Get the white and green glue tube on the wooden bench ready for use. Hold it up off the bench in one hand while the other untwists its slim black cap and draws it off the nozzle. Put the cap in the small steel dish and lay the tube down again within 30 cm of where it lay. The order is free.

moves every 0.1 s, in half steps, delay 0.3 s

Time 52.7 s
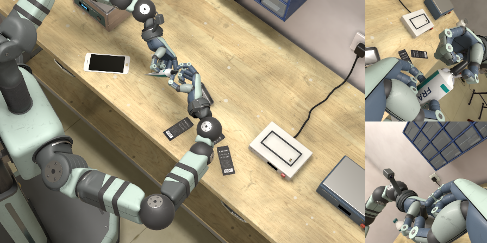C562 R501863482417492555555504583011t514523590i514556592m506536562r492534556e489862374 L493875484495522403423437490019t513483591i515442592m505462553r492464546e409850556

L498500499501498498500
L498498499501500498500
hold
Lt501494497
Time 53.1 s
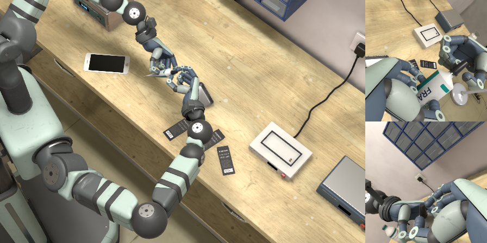C562 R501864483422493562561512578011t514523590i514556592m506536562r492534556e487861371 L494875485504528404422441480019t513483591i515442592m505462553r492464546e407847556

hold
hold
R497498503
R496496505
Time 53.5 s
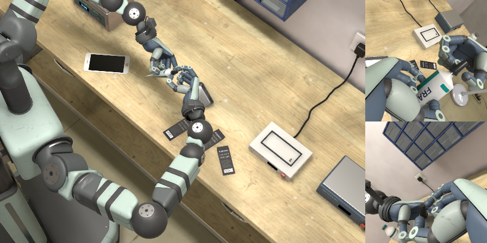C562 R501864483422493562561511578011t514523590i514556592m506536562r492534556e487861371 L494875484504528404421442480019t513483591i515442592m505462553r492464546e407847556

R496496505
hold
hold
R497498501t500502500i500498500
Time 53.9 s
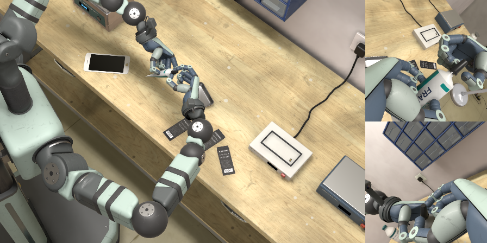C562 R501863483422493562561511578011t514523590i514556592m506536562r492534556e487861371 L494875484504528404421442480019t513483591i515442591m505462553r492464546e407847556

Rt501505500i501495500
R496498501
Rt500503500i500495500
Ri500495500
Rt500501500i501495500
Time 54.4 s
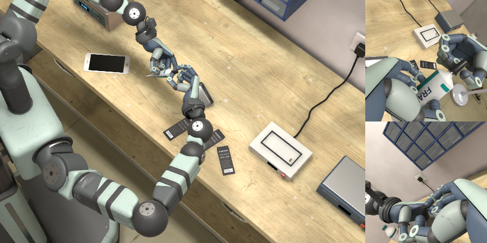C562 R501863484422493562561511578005t515526590i515552592m506536562r492534556e487860372 L494875484504528404421442480019t514483591i515442591m505462553r492464546e407847556

Rt500498500i501495500
Rt500500499i500498499
Rt500503498i500497497m500500498r500500498
Rt501507497i501496496m500500497
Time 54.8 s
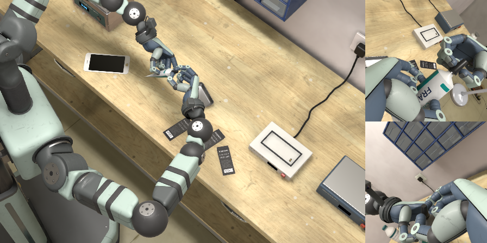C562 R501863483422493562561511578003t515526591i516547592m506536562r492534556e487860371 L494875484504528404421442480019t513483591i515442591m505462553r492464546e407847556

Rr500500497
Rt501508497i501494497m500500497
Ri501493497m500500497r500500498
Rt501506498i501494498r500500498
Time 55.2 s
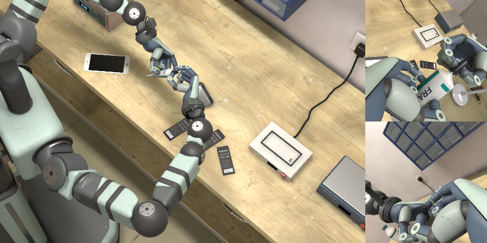C562 R501863483422493562561511578001t515528589i516547591m506536560r492534553e487860371 L494875484504528404421442480019t514483591i515442591m505462553r492464546e407847556

Rt500503499i500496499m500500497r500500498
Rr500500498 L496498501497502501500
R497498501503494497500m500500497r500500498 L497498501495506502500
R497498501511486493500i501496498r500501498 L497500503490512505500
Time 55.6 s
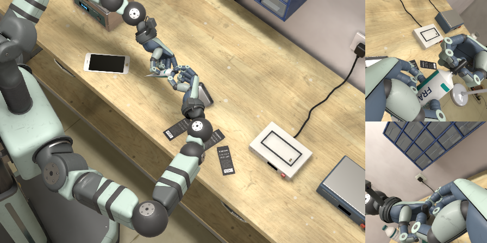C562 R501863483422493562561511578001t515528590i515547592m506537556r492534551e487860371 L494875484503528404422441480019t514483591i515442591m505462553r492464546e407847556

R497498501519478488500 L497500501483522511500
R499498502522472485500t501505498i501495497m500501499r500501499 L499502502478530515500
R500496500525468483500t501506497r500501499 L499502502473532516500
R498496499525470483500t501507497i501494497 L497500501475530517500
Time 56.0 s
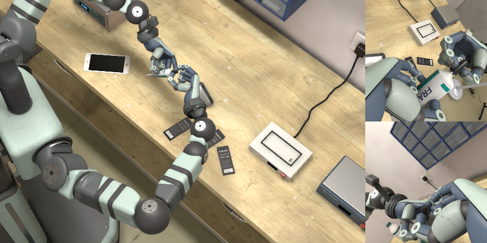C562 R501863483416493553553502584001t515528590i516547592m506537554r492535548e490862376 L494874484493521402423436492019t514483591i515442591m505462553r492464546e410850556

R496498499519478488500t501508496i501494497r500501499 L494500500481522512500
R494498498513486492500t501505497i501496498 L494498500487514506500
Rt500503498i500498499m500500499 L494498500493508502500
R496498501503498499500t500504498i500497498
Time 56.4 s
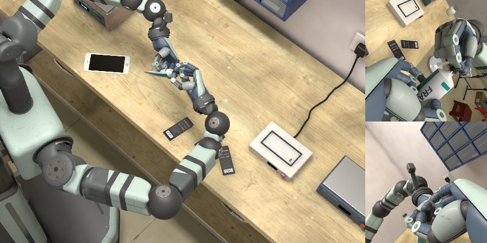C562 R501863483406495533534482592000t515530589i516544590m506538553r492536547e497868387 L493874484471501404433429519019t515483591i515442591m505462553r492464546e417858554

Rt500504498i501496497
Rt500505498i501495497
Lt497494497
Rt500507497i501493497
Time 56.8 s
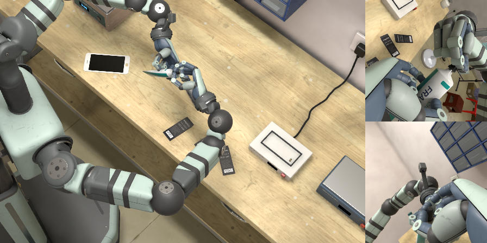C562 R500863483405496530531478593000t515532588i516543589m506537552r492536547e498869389 L493874484468498405434428524019t516483591i515442591m505462553r492464546e419859554

Rt500506498i501494498m500500501
Rt500501499i500500499m500500503r500499502
Rt500494502i499508501m500499505r500499504
Rt499491502i498514502m500498507r500498507
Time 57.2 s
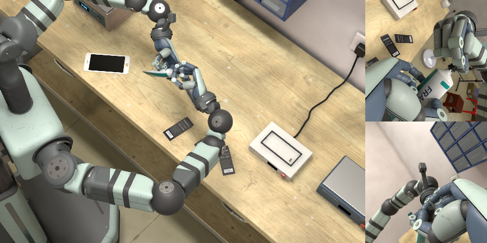C562 R500863483405496530531478593000t515533589i517541590m506537552r492536547e498869389 L493874484468498405434428524019t515483591i515442591m505462553r492464546e419859554

Rt499491502i498513502m499499507r500498506
Rt500495500i498509500r500499504
Ri499503500r500500502
Ri500499500m500501501
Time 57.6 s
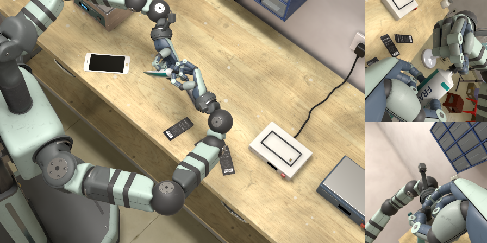C562 R501863483405496531531478593008t514524591i515555592m505536561r492534554e498869389 L493874484468498405434429524019t513483591i515442591m505462553r492464546e418859554

hold
Ri500499500
hold
R497498501497502501500 L496498501503498499500
R498498499492506504500 L496498501506492496500
R497500497487516508500 L496498499514482490500
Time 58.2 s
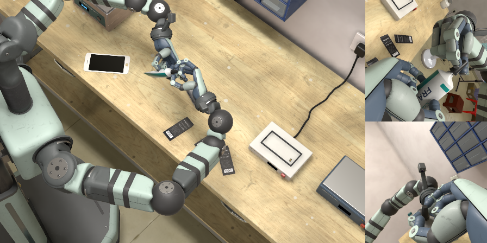C562 R501863483405496531531478593010t515523590i514556592m505537562r492534555e498870389 L493874484468498405434429524019t513483591i515442591m505462553r492464546e418859554

R496502499478528513500 L496498499524472487500
R496502499470536519500 L496494499530466481500
R498502499469538521500 L496496501531464479500
R500504500475532517500 L497498501525468483500
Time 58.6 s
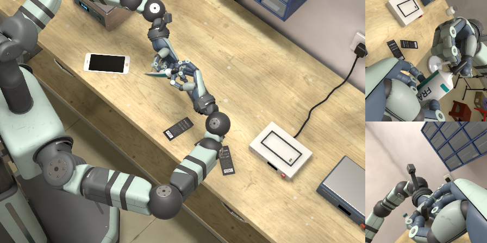C562 R501863483410493542543490590010t515523590i514556592m505537562r492534555e494865382 L494875484480510402428431508019t513483591i515442591m505462553r492464546e414854556

R499504502481522510500 L499498502517478489500
R499502502490510505500 L499500502508488494500
hold
R497498501
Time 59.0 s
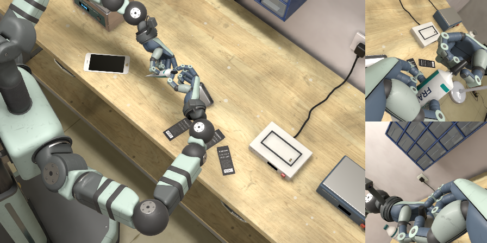C562 R502864483423493563562513577010t515523590i514556592m505537562r492534555e487860371 L494875484505529405421442478019t513483591i515442591m505462553r492464546e407846556

hold
hold
hold
hold
R496498499
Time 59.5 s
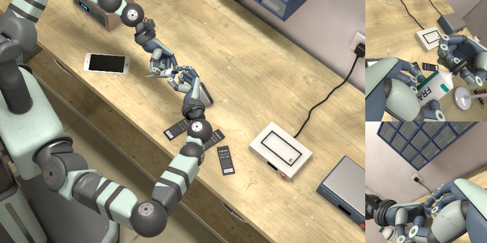C562 R502864483424493564563514576010t515523590i514556592m505537562r492534555e487860371 L494875484507530405421443476019t513483591i515442591m505462553r492464546e406846556

hold
R494498498
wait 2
Rt500501500i500498500
Rt500505500i501495500
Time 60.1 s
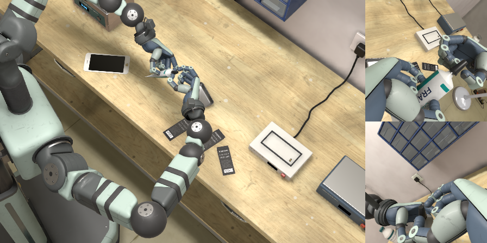C562 R502864483424493564563514576010t515523590i514556592m505537562r492534555e486860370 L494875485507530405421443476019t513483591i515442591m505462553r492464546e406846556

hold
Ri501495500
Ri500495500
Ri500495500
Rt500496500i501495500
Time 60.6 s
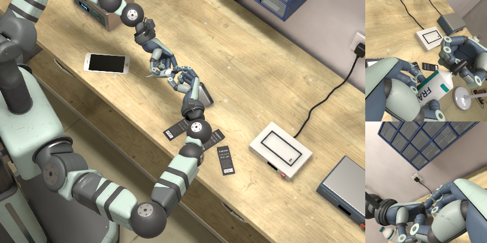C562 R502864483424493564563514576004t515527590i515551592m505537562r492534555e486860370 L494875485507530405421443476019t513483591i515442591m505462553r492464546e406846556

Rt500500499i500498498
Rt501505497i501496496m500500498r500500498
Rt501510495i501494495m500500497
Rt501509496r500500497
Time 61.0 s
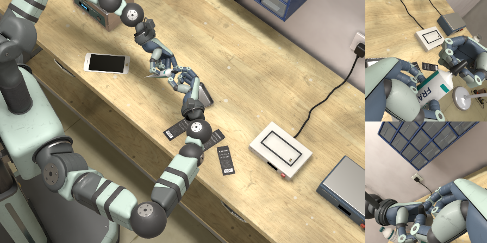C562 R502864483424493564563514576003t515526590i516546592m505537562r492534555e486860371 L494875484507530405421443476018t512483591i515442591m505462553r492464546e406846556

Rt501510496i502491496m500500497
Rr500500498
Rm500500497r500500498
Ri500490494r500500498
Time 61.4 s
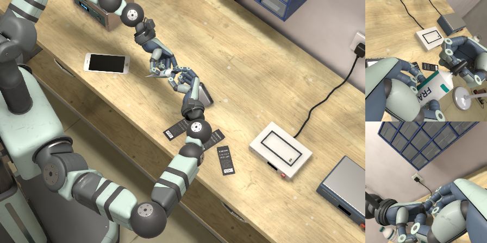C562 R502864483424493564563514576002t515528590i516547591m505537559r492534552e486860371 L494875485507530405421443476018t513483591i515442591m505462553r492464546e406846556

hold
R497498501503496497500m500500498r500500498 L498498499497506503500
R497498501508490494500 L498498499492512506500
R499500502517480489500 L497500501484520509500
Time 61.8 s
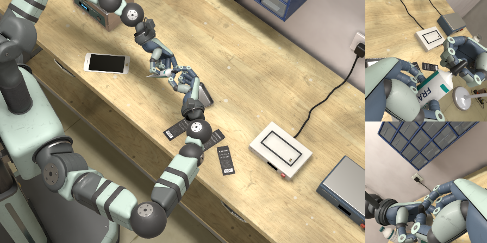C562 R502864483424493564563514576002t514527591i515547592m505537556r492534550e486860370 L494875485507530405421443476018t512483591i515442591m505462553r492464546e406846556

R499500504522472485500t502511495i502491495m500501498r500501498 L499500502478526515500
R499498504525468483500 L499500502475530517500
R497496501525470483500 L497500501474530514500
R496498501520476486500 L494500500479524512500
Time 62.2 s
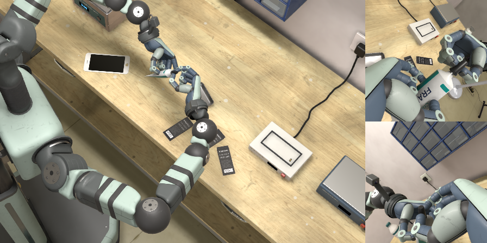C562 R502864483413493549549498587002t515528591i517547592m505537554r492535548e491862377 L494875484488517402425434498018t512483591i515442591m505462553r492464546e410850556

R496498501514484490500i499490494r500501499 L494500500487518508500
R496498501508492496500 L494498498492510504500
R496498501 L496498499
R496498501500498500500t502508496i495493495
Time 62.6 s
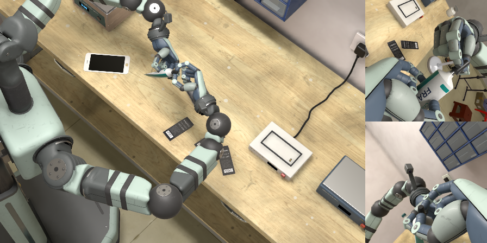C562 R502864483406496534534482592000t515529590i521545592m505538553r492535547e497868387 L493875484471502404432429519018t513483591i515442591m505462553r492464546e417857555

Rt503504497i495496496m500500499
R496498501t504503498i496496497 Lt501495498i501510496
Ri499496498m501500500r500500501
Rt501503499i499497499m500500501
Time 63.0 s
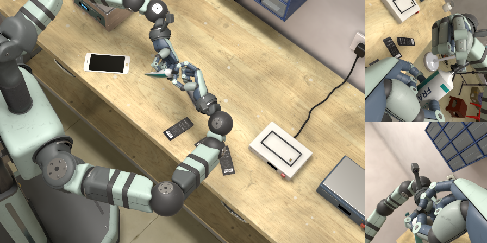C562 R502864483406495533533481592000t514529590i518546592m505538553r492536546e497869388 L493874484471501404432429520018t513483591i515442591m505462553r492464546e417858554

R501492498
R506486494
R514480490t500505498i501496498
R520476490499502496500
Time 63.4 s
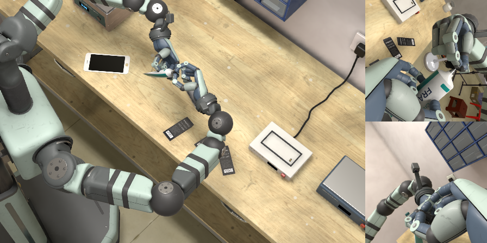C562 R502863482406495533533481592000t517529590i516545592m505538553r492536547e497868388 L493874484471501404432429520019t513484592i514442591m505462553r492464546e417858554

R522488499500506481500 L497500503502498501500
R522504510500508464500 L495506507509498499500
R519524524500510447500 L491520518521492495500
R518542534500510436500 L490534528535486491500
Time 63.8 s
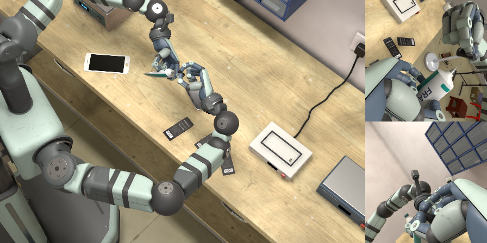C562 R507860481406501535534479592000t517529590i516545592m505538553r492536547e497868389 L493875484471501404432429519019t513484592i514442591m505462553r492464546e417858554

R516550540500508430500t499505498 L486546538548482490500
R516556540499504427500t499506498i501494497 L487558542557480489500e471444485
R516564540497500427500t499507497 L488566545561478490500e477450481
R517570540496496428500t500508497i501492496 L488570545563478491500
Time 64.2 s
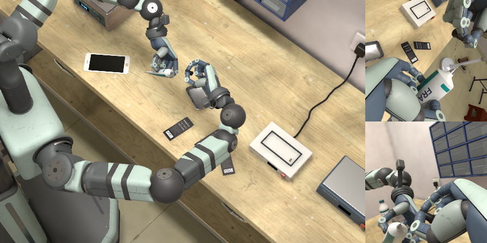C562 R512870488419542541527465589000t517529590i516545592m505538553r492536547e497858396 L492883490481527406428431495019t513484592i514442591m505462553r492464546e412849554

R517578540493492430500t500509496i501491495m500500499 L487576542562480493500
R515584541489488430500t500510495i501491494 L488582540561480494500
R515592541487484429500 L490586541561480494500
R515598541486480431500i500491494 L490588539559482496500
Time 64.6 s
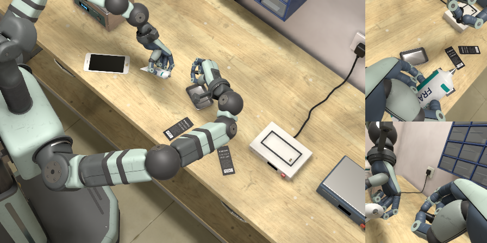C562 R518889498457583536500460592000t516530591i517545592m505538553r492536547e494847409 L490902503500572430428452450019t513484592i514442591m505462553r492464546e408838548

R515602541485478435500i498491494 L490590535554484496500
R514600537485478441500 L492584527546486497500
R510588527486482457500 L494564517530490498500
R505570517490488473500 L495542507515496499500
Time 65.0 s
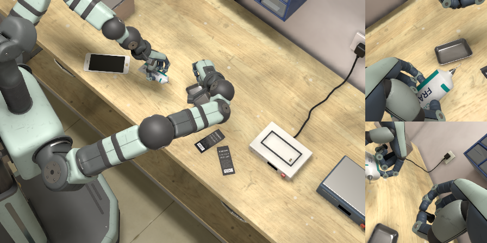C562 R522909506494597524473475593000t515530590i516545592m505538552r492536547e489843428 L489920512509593464434478428019t513484592i514442591m505462553r492464546e416834536

R499542508497494486500 L496520501
R497518503 L496506501502498501500
hold
hold
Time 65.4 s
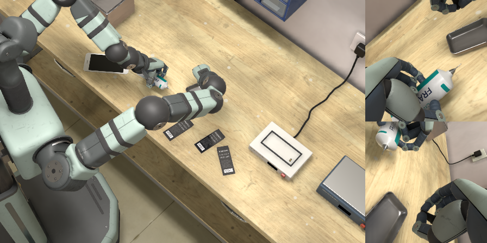C562 R525926510515597518459490591000t515530590i516545592m505538552r492536547e486847440 L488931515510597478437489423019t513484592i514442591m505462553r492464546e423837530

Lt500494496
R498498499
hold
hold
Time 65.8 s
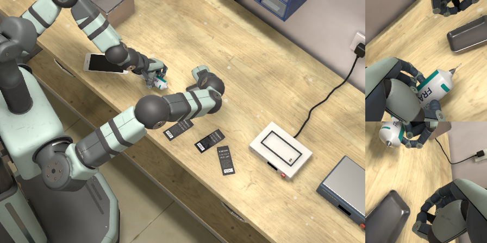C562 R525926510515597518459490591000t515530590i516545592m505538552r492536547e487847440 L488931515510597479438490422019t513484592i514442591m505462553r492464546e423837529

L499498497
R499498497
hold
hold
hold
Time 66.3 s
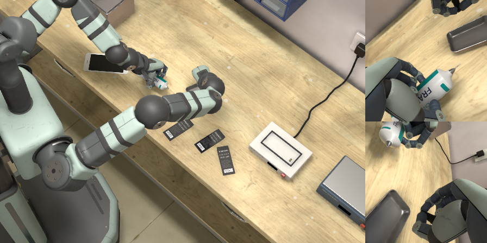C562 R525926510515597518459490591000t515530590i516545592m505538552r492536547e487847440 L489931515510597479438490422019t514484592i514442591m505462553r492464546e423837529

R496508499496500505500t502507497i502492495 L498498499
R494522498494500511500t502506497i502493495
R494542500491500520500
R492554499488500528500t501505498i500494496
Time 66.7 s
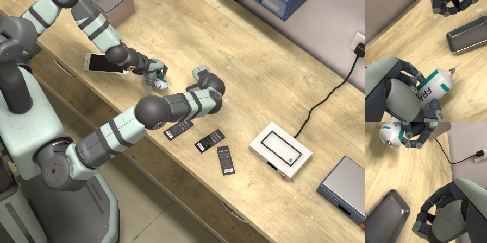C562 R525927510514598517459490591000t515530590i516545592m505538552r492536547e487848440 L489931515510597479438490422019t514483592i514442591m505462553r492464546e424837529

R492558497489500526500
R492550497491500520500t501503498
R492534497493500512500t500501500i501498499
R494518498t500500499i503500500
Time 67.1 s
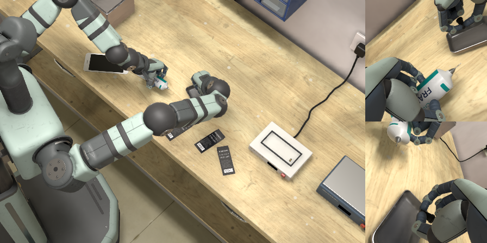C562 R523939510494600508461490592000t516530590i516545592m505538552r492536547e493862440 L489931515510597479438490422019t514483592i514442591m505462553r492464546e424837529

R496508501t500499500
R496502501500500500500i501501500
Rt500499500i501502500
Rt500497500i500506500m500499502r500499502
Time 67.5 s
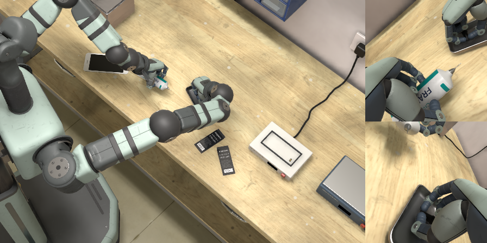C562 R523943509490599506462491592000t516529590i518545592m505538552r492536547e494869441 L489931515510597479438490422019t514483592i514442591m505462553r492464546e424837529

Rt499494500i499508500m500499504r500499504
Rt499496501i498506500m500500505r500499504
Rt499499501i497503500m500500505r500499505
Rt500501500m500500505r500499504
